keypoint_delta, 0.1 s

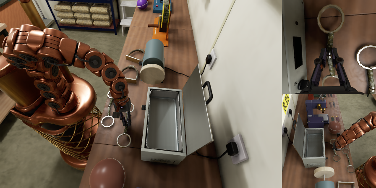R -71 670 330, 14 91 -39, -98 17 7, 14. Camera 714, 0 80 61, 100 0 0

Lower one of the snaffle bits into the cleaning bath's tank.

R504453501486503499513498498
